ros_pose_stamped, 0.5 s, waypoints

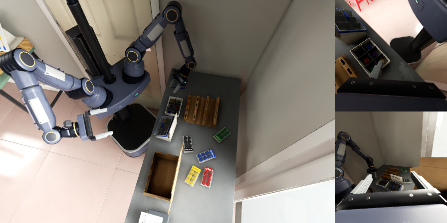R 385 -220 393, 39 91 -16, 90 -41 -12, 110. L 314 280 101, -15 -57 -81, -97 26 -1, 47. Base. Camera 869 -263 1131, -38 32 -87, 70 71 -4
right_pose: {position: {x: 0.3853, y: -0.2197, z: 0.3934}, orientation: {x: -0.661, y: -0.380, z: -0.520, w: 0.386}}
right_gripper: {position: 0.1100}
left_pose: {position: {x: 0.3138, y: 0.2803, z: 0.1006}, orientation: {x: 0.577, y: -0.755, z: 0.192, w: 0.245}}
left_gripper: {position: 0.0471}
base: {forward: 0.0000, left: 0.0000, turn_left: 0.000}

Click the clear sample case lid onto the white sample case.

left_pose: {position: {x: 0.2938, y: 0.3109, z: 0.1015}, orientation: {x: 0.360, y: -0.866, z: 0.133, w: 0.320}}
left_gripper: {position: 0.0351}
base: {forward: -0.0001, left: -0.0001, turn_left: 0.000}
